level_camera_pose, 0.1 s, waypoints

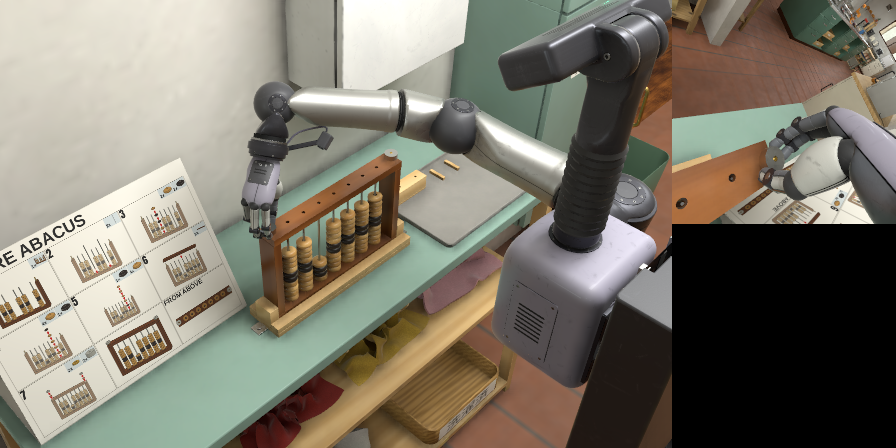R -113 863 966, 0 100 0, -29 0 -96, 18, tips 12 23 104, 20 54 105, 5 54 105, -8 33 53. Base. Camera 1086, 0 66 75, 100 0 0
R472716492500600500471500404018t500500500i500500500m500500500r500500500 B500500500

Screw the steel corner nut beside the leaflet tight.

R472716492501600501425501434004t501506499i500497499m500498499r500500498
